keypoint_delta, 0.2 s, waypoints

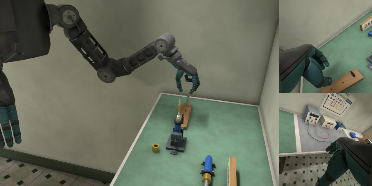R -308 347 529, 0 100 0, 53 0 -85, 96, tips 15 -12 123, 21 106 124, 4 106 125, -13 107 122. L 205 478 1029, 1 100 -1, -95 2 32, 30, tips 15 -24 124, 24 -69 126, 6 -70 126, -10 -40 66. Base. Camera 633, 0 43 90, 100 0 0

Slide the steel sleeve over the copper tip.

R500500500500500500500500500 L515519544493500500503500500t500500500i500500500m500500500r500500499 B500500500
